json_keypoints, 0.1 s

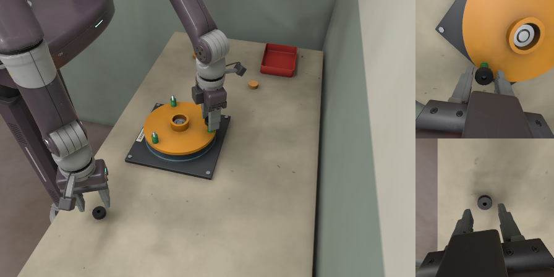R 353 -339 60, 0 0 -100, 85 53 0, 47. L 523 -20 102, 0 0 -100, -67 74 0, 41. Base. Camera 757 -650 737, -25 64 -73, 93 36 0
{"right": {"points": [353.3, -338.6, 180.5, 324.2, -356.5, 60.6, 381.1, -320.9, 60.3]}, "left": {"points": [523.0, -19.9, 221.6, 502.1, 2.3, 101.7, 543.1, -42.5, 101.6]}, "base": [0.0, 0.0, 0.000]}

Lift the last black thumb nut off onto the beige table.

{"right": {"points": [353.2, -338.4, 180.4, 324.3, -356.6, 60.5, 381.2, -321.0, 60.2]}, "left": {"points": [522.5, -20.1, 221.6, 514.9, 8.6, 101.5, 529.6, -50.3, 101.8]}}
